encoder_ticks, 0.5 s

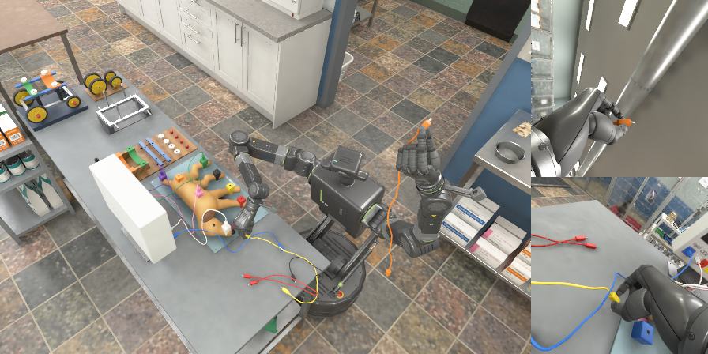R joints 112 62 -93 132 -117 71 -108, 469 -181 44, 2 11 -99, 100 9 3, 2, tips 15 34 124, 16 57 125, 7 45 63, -10 43 56, -22 42 50. L joints 159 31 -61 42 116 -20 112, 371 276 931, -19 -50 85, -97 -2 -23, 1, tips 14 -35 124, 17 -56 126, 7 -45 63, -10 -43 56, -22 -41 51. Torso joints 152. Base. Camera 1029 454 1446, -46 -45 -76, -73 68 5
3320,2756,988,3553,711,2852,823,2,15,34,124,16,57,125,7,45,63,-10,43,56,-22,42,50,3853,2402,1352,2530,3372,1819,3327,1,14,-35,124,17,-56,126,7,-45,63,-10,-43,56,-22,-41,51,152,0,0,2048

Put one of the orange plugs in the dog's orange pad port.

3320,2756,988,3553,711,2852,823,0,16,43,122,17,48,122,7,45,63,-10,43,56,-22,42,50,3853,2402,1351,2530,3372,1819,3328,0,18,-59,113,21,-30,114,7,-45,63,-10,-44,55,-21,-41,52,152,0,0,2048
